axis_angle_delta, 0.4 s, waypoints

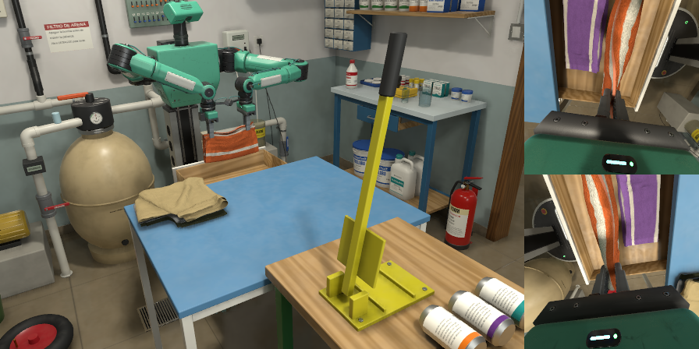R 476 -50 973, -4 0 -100, 100 -1 -4, 13. L 478 139 972, -3 1 -100, -100 1 3, 7. Base. Camera 2234 -698 1586, -81 42 -41, 48 88 -5

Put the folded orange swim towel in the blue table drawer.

right position: -9.5 0.2 -8.7; rotation: -0.03 0.09 1.00 0.5; gripper: 0.8
left position: -9.5 0.0 -8.8; rotation: -0.52 -0.19 0.83 0.4; gripper: 0.5
base: 0.0 0.0 0.0
